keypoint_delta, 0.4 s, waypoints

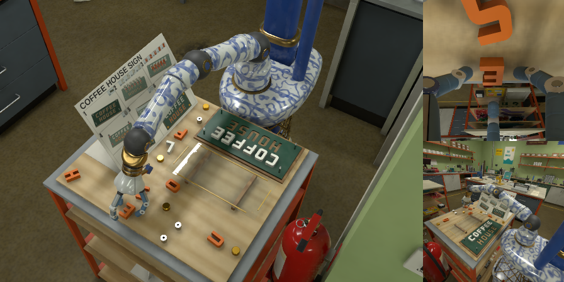R -257 1169 646, -23 90 -36, 47 -22 -85, 65, tips 0 -41 147, 35 20 147, -35 20 147. Base. Camera 1209, 1 79 62, 100 -1 0

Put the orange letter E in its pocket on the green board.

R500503500507497488494502511t500513500i491495501m500500500 B500500500
